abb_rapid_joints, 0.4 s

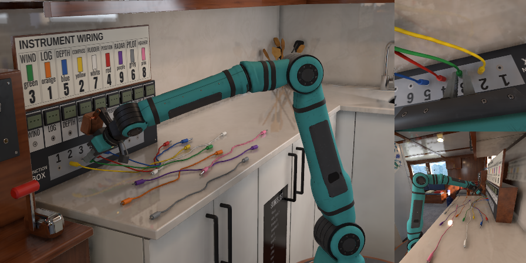R joints -39 9 96 -50 44 71, 799 422 61, 77 -5 -64, 7 100 0, 12. Camera -210 1647 541, 44 -86 -25, -89 -45 -2
MoveAbsJ [-39.3,9.2,95.6,-50.5,44.1,70.9], vmax, fine, tool0;
g_MoveTo 12.2;

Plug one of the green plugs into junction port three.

MoveAbsJ [-38.7,9.9,94.7,-50.1,43.7,70.2], vmax, fine, tool0;
g_MoveTo 0.0;
